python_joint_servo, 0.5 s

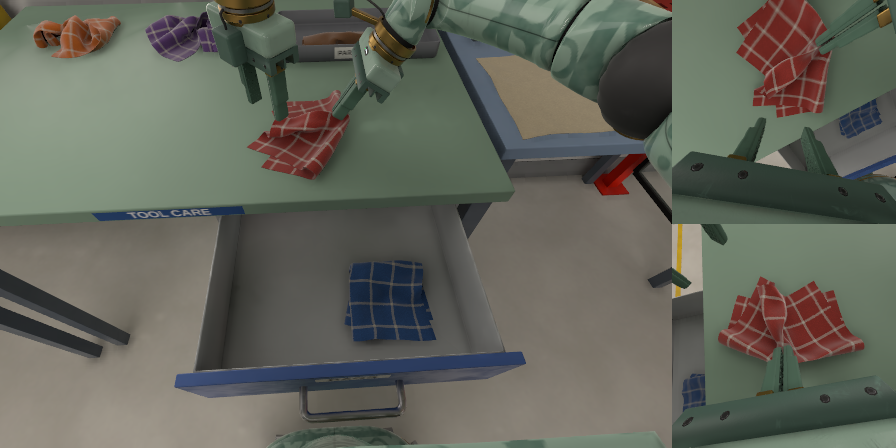R joints 101 14 -97 49 -79 79 -86, 655 -37 916, 0 55 -84, 100 1 1, 2. L joints 119 13 -107 69 -101 101 -24, 593 76 980, 1 0 -100, -71 -70 -1, 50. Torso joints 248. Base. Head -3 56. Camera 176 -4 1270, 56 -3 -83, -5 -100 0
right.servo_j([1.765, 0.248, -1.698, 0.857, -1.370, 1.373, -1.507])
right.gripper.move(0.002)
left.servo_j([2.075, 0.233, -1.875, 1.207, -1.766, 1.756, -0.421])
left.gripper.move(0.050)
torso.move(0.248)
base.move(0.000, 0.000, 0.000)
head.move(-0.053, 0.979)

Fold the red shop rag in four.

right.servo_j([1.728, 0.278, -1.699, 0.876, -1.373, 1.344, -1.522])
right.gripper.move(0.001)
left.servo_j([2.065, 0.215, -1.836, 1.287, -1.788, 1.750, 0.007])
